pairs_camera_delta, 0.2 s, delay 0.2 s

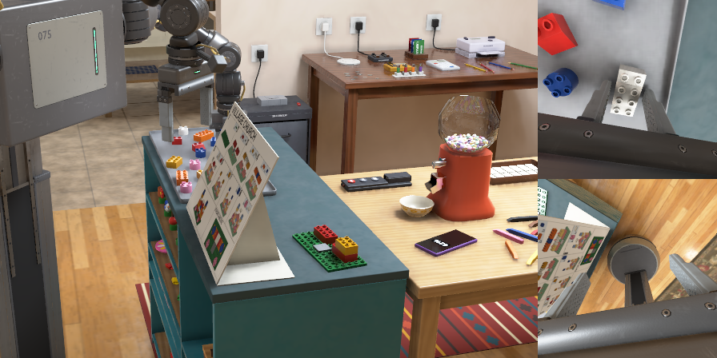R -151 -98 1476, -2 93 36, -51 30 -81, 110. L -123 -87 2398, -2 93 36, 100 1 4, 44. Base. Camera 803, 2 -93 -36

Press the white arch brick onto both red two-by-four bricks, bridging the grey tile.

R: position x=+0 y=+0 z=+0 | L: position x=+0 y=+0 z=+0 grip=-44 | base forward=+0 left=+0 turn_left=+0.0
